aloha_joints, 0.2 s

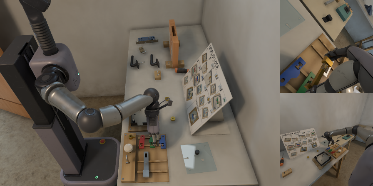R joints 91 48 75 94 68 99 -44, 509 -248 889, -1 9 -100, 0 -100 -9, 76, tips 13 -4 105, 20 84 105, 5 84 105, -9 35 47. Torso joints 778. Base. Camera 525 -853 1778, -8 71 -70, 100 2 -9
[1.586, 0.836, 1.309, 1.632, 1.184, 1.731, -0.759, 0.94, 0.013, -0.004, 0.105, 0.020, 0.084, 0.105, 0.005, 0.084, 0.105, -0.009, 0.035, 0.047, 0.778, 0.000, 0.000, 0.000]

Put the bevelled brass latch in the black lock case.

[1.586, 0.680, 1.324, 1.657, 1.259, 1.801, -0.596, 0.76, 0.013, 0.011, 0.107, 0.019, 0.073, 0.107, 0.005, 0.077, 0.106, -0.009, 0.035, 0.048, 0.780, 0.000, 0.000, 0.000]
